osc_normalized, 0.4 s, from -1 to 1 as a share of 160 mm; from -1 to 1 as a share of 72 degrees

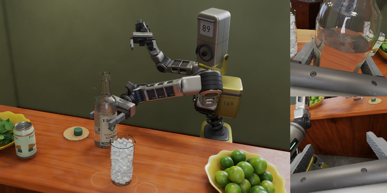R 413 -77 1325, -28 91 -31, 96 29 -1, 110. L 410 617 1267, 40 91 -10, 92 -40 2, 78. Camera 107 1495 1816, 16 -88 -44, -98 -20 6

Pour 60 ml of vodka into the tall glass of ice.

[0.000, 0.000, 0.000, 0.000, 0.000, 0.000, -1.00, -0.003, 0.000, -0.107, 0.002, 0.007, 0.004, -0.24]
